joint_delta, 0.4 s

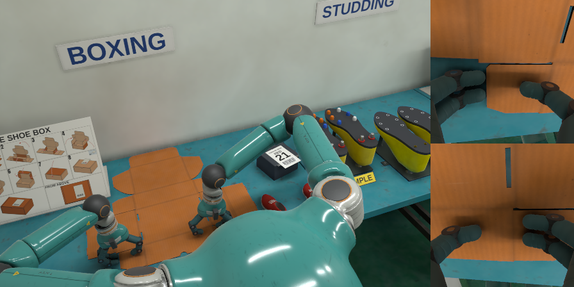R joints 111 49 -95 119 -97 63 13, 396 -38 4, 3 11 -99, -15 -98 -12, 45, tips 0 -32 130, 12 30 129, -12 30 128. L joints 77 77 -62 117 -93 75 -41, 432 235 2, -2 -13 -99, -14 -98 13, 38, tips 0 28 130, 12 -26 130, -12 -27 130. Torso joints 413. Base. Camera -354 250 949, 74 -32 -59, -44 -90 -6

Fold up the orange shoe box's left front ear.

R491500497499491489499503t500500500i500503504m500502504 L515509514507553488496491t500501500i500499501m500501500 B500500500
